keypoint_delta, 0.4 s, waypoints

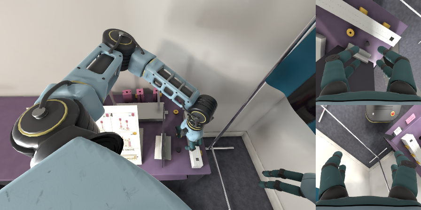R 350 430 25, 0 100 0, -72 0 69, 112, tips 19 -66 131, 19 66 131, -19 66 131, -19 -66 131. L 121 543 238, -5 100 1, 48 3 -88, 39, tips 19 28 131, 19 -28 131, -19 -28 131, -19 28 131. Base. Head 44 52. Camera 1416, 0 79 62, 100 0 0

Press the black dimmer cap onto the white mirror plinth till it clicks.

R500500500 L494560502485499485538503509t500500500i500500500m500500500r500500500 E499500
